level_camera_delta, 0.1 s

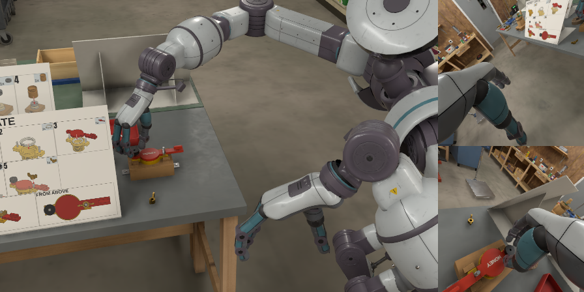R -244 836 1261, -3 100 -3, -67 -4 -74, 32, tips 21 32 153, 34 84 155, 9 84 154. L 120 660 676, 0 100 0, 100 0 1, 119, tips 21 14 152, 30 -130 154, 6 -130 154. Base. Camera 925, 0 55 83, 100 0 0

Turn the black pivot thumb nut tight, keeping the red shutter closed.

R499500501499466499501t500500500i500500500m500500500 L500500500 B500500500
